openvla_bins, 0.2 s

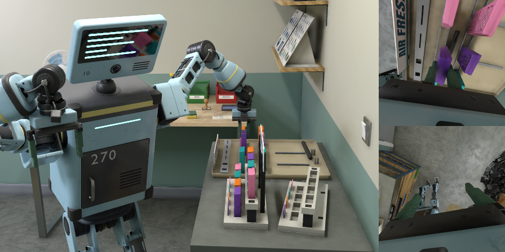R -347 82 1248, 2 96 28, -82 18 -54, 110. L 259 40 2244, 3 96 29, 99 1 -12, 23. Base. Camera 833, -3 -96 -28

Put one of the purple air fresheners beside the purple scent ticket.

128 128 128 128 128 128 255 141 107 103 129 129 128 0 128 128 128
